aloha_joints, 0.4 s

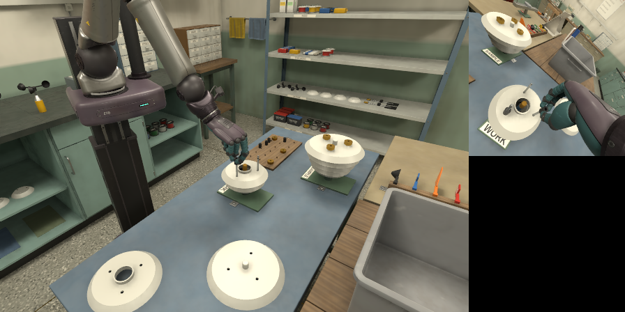R joints -13 41 17 120 20 -20 -25, 470 234 169, 3 5 -100, 90 44 4, 5, tips 14 37 124, 24 56 125, 6 57 125, -10 43 56, -22 42 51. Torso joints 833. Base. Camera 1017 -152 577, -70 49 -51, 59 81 -3
[-0.221, 0.716, 0.295, 2.087, 0.348, -0.357, -0.435, 0.05, 0.014, 0.037, 0.124, 0.024, 0.056, 0.125, 0.006, 0.057, 0.125, -0.010, 0.043, 0.056, -0.022, 0.042, 0.051, 0.833, 0.000, 0.000, 0.000]

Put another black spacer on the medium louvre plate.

[-0.193, 0.861, 0.322, 2.057, 0.299, -0.464, -0.438, 0.00, 0.015, 0.046, 0.121, 0.022, 0.052, 0.123, 0.006, 0.052, 0.123, -0.010, 0.043, 0.056, -0.021, 0.041, 0.052, 0.832, 0.000, 0.000, 0.000]
